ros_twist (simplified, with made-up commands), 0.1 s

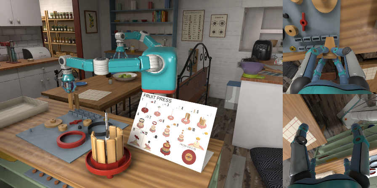R 394 -281 318, 0 0 -100, 0 100 0, 126, tips 0 -73 123, 72 0 123, 0 72 123, -72 0 123. L 606 320 193, 0 -1 -100, 95 30 0, 14, tips 0 13 122, 13 0 123, 0 -15 122, -15 0 123. Base. Camera -121 1615 632, 16 -94 -31, -99 -17 0

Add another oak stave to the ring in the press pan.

right_twist: {linear: {x: 0.000, y: 0.000, z: 0.000}, angular: {x: 0.00, y: 0.00, z: 0.00}}
right_gripper: {position: 0.126}
right_thumb: {thumb_x: 0.000, thumb_y: 0.000, thumb_z: 0.000}
right_index: {index_x: 0.000, index_y: 0.000, index_z: 0.000}
right_middle: {middle_x: 0.000, middle_y: 0.000, middle_z: 0.000}
right_ring: {ring_x: 0.000, ring_y: 0.000, ring_z: 0.000}
left_twist: {linear: {x: -0.160, y: 0.188, z: 0.017}, angular: {x: 0.03, y: -0.02, z: -0.66}}
left_gripper: {position: 0.001}
left_thumb: {thumb_x: 0.000, thumb_y: 0.000, thumb_z: 0.000}
left_index: {index_x: 0.000, index_y: 0.000, index_z: 0.000}
left_middle: {middle_x: 0.000, middle_y: 0.000, middle_z: 0.000}
left_ring: {ring_x: 0.000, ring_y: 0.000, ring_z: 0.000}
cmd_vel: {linear: {x: 0.000, y: 0.000}, angular: {z: 0.00}}
